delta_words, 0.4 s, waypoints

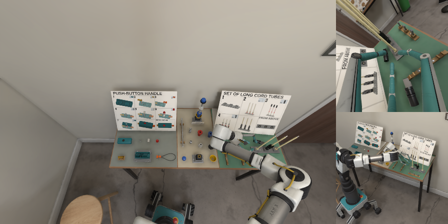R 538 951 353, 84 54 -6, -53 80 -27, 41, tips 0 -27 199, 23 14 200, -23 13 199. Base. Camera 1012, 0 85 53, 100 1 0

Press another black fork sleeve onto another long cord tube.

R left 18 away 1 tipaway 8 cw 16 tipleft 12 open 1t500500500i500500500m500500500 B500500500
